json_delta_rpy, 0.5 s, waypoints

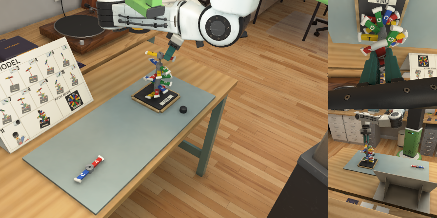R 703 -145 1024, 27 20 -94, -60 80 0, 15. Base. Camera -176 612 1683, 58 -51 -63, -59 -80 10

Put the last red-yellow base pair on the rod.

{"arm": {"position": {"x": -0.6, "y": -0.8, "z": -29.8}, "grip": 0.36}, "base": {"forward": 0.3, "left": -0.2, "turn_left": 0.0}}
